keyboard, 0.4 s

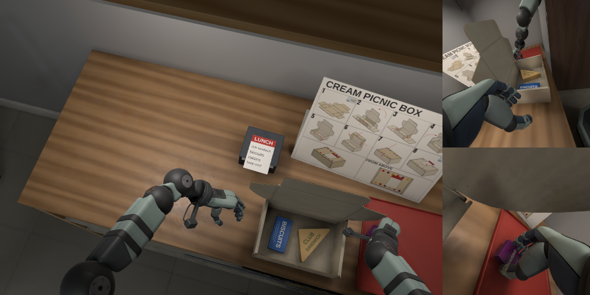R 465 1063 151, 10 99 -10, 67 0 74, 37, tips 13 11 104, 18 61 105, 3 61 105, -11 60 102. L 22 948 172, 15 89 -43, -96 2 -29, 36, tips 13 -15 104, 18 -64 105, 3 -64 105, -10 -64 102. Base. Camera 1952, 0 93 37, 100 0 0

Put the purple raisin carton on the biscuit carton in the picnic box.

R> a2 r67 s10 q8 x15 L> d15 r29 w16 k8 q11 l8 x4 thumb 0 -4 0 index 0 1 0 ring 0 1 0
